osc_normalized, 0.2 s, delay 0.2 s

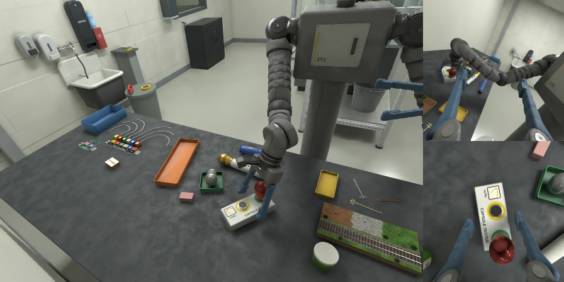R 692 -181 47, 28 -25 -93, -66 -75 0, 100. L 406 135 313, 7 -100 -7, -96 -9 26, 124. Camera 1146 -48 661, -70 -39 -60, -41 91 -11

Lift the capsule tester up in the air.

[0.011, -0.006, -0.034, 0.000, 0.000, 0.000, -0.61, 0.000, 0.000, 0.000, 0.000, 0.000, 0.000, -1.00]
